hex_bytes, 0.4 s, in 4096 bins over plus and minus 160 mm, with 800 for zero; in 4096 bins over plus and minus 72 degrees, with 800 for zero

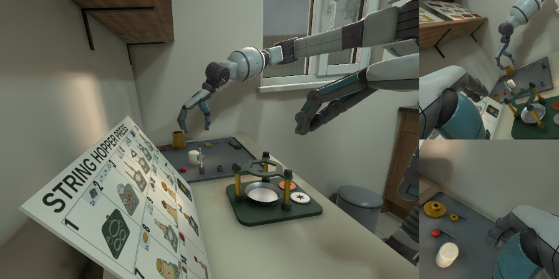R -75 197 819, 1 100 -1, -99 0 -10, 71, tips 21 12 153, 33 103 155, 9 104 154. L 198 111 251, -27 90 35, 54 44 -71, 119, tips 21 14 152, 30 -130 154, 6 -130 154. Base. Camera 344, -2 30 95, 100 7 0

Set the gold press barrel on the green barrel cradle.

40CA9C8408037F782967C800800800800800800800800800800800800800800800000800800800800800800800800800800800800
